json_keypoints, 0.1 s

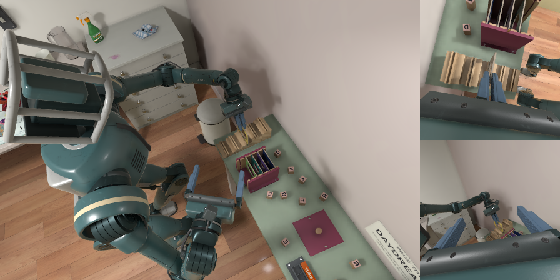R 340 -212 369, 51 86 -7, 86 -51 3, 110. L 509 57 112, 4 -45 -89, -100 -9 0, 5. Base. Camera 311 -484 988, 6 52 -85, 94 -32 -13
{"right": {"points": [278.6, -314.6, 377.2, 284.1, -178.6, 366.8, 395.8, -244.9, 370.7]}, "left": {"points": [504.3, 110.3, 219.5, 496.1, 55.4, 112.3, 521.0, 57.6, 112.2]}, "base": [0.0, 0.0, 0.000]}

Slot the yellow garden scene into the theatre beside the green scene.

{"left": {"points": [504.7, 110.3, 219.1, 498.7, 55.6, 112.0, 519.1, 57.4, 111.9]}, "base": [-0.1, 0.0, 0.000]}
